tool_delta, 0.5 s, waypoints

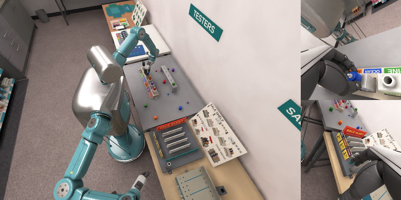R -73 927 54, 0 100 0, 54 0 84, 96, tips 15 -12 123, 21 106 124, 4 106 125. L -46 1016 1027, 0 100 0, 54 0 84, 19, tips 15 -30 124, 24 -64 125, 6 -63 125. Base. Camera 1114, -2 83 56, 100 2 0

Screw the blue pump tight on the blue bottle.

R500500500500500500500 L500500500500500510485t500483495i499508497m500508497 B499500500
